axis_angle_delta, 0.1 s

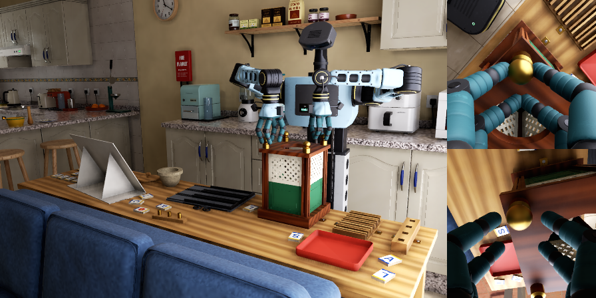R 549 -47 301, 0 0 -100, -95 31 0, 39, tips 18 -28 131, 19 28 131, -19 27 131, -19 -27 131. L 417 99 299, 0 0 -100, 78 62 0, 19, tips 19 17 131, 19 -18 131, -19 -5 127, -19 5 127. Base. Camera 1854 474 556, -86 -47 -20, -48 88 -2

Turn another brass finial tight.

right position: 0.0 0.0 0.0; gripper: 3.9; thumb: 0.0 0.0 0.0; index: 0.0 0.0 0.0; middle: 0.0 0.0 0.0; ring: 0.0 0.0 0.0
left position: 0.0 -0.1 0.1; rotation: 0.59 0.03 -0.81 0.5; gripper: 0.4; thumb: 0.0 -2.8 -1.4; index: 0.0 4.2 -2.7; middle: 0.0 2.6 -1.8; ring: 0.0 -2.6 -1.8
base: 0.0 0.0 0.0
